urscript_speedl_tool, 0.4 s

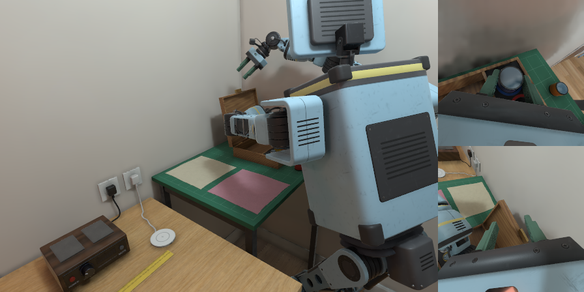R 111 131 1306, -74 67 5, -40 -51 76, 56. L 377 483 1279, 75 64 18, 23 0 -97, 49. Base. Camera 1411, -2 37 93, 100 6 0

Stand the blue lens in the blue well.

speedl(in_tool([0.000, 0.000, 0.000, 0.00, 0.00, 0.00]), a=5) # right
rq_move(125) # right
speedl(in_tool([-0.016, 0.000, 0.013, 0.00, 0.00, 0.00]), a=5) # left
rq_move(164) # left
set_base([0.000, 0.000, 0.000])
